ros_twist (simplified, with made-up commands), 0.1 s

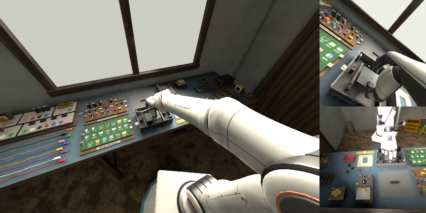R 486 248 45, 5 2 -100, 90 42 5, 67, tips 21 22 176, 33 110 178, 9 111 178, -14 58 81, -31 58 73. Base. Head 4 45. Camera 21 163 606, 70 5 -71, 8 -100 0

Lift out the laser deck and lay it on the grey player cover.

twist: {linear: {x: 0.015, y: 0.012, z: 0.087}, angular: {x: 0.00, y: 0.00, z: 0.00}}
gripper: {position: 0.052}
thumb: {thumb_x: 0.000, thumb_y: 0.000, thumb_z: 0.000}
index: {index_x: 0.000, index_y: 0.000, index_z: 0.000}
middle: {middle_x: 0.000, middle_y: 0.000, middle_z: 0.000}
ring: {ring_x: 0.000, ring_y: 0.000, ring_z: 0.000}
little: {little_x: 0.000, little_y: 0.000, little_z: 0.000}
cmd_vel: {linear: {x: 0.000, y: 0.000}, angular: {z: 0.00}}
head: {pan: 0.00, tilt: 0.00}
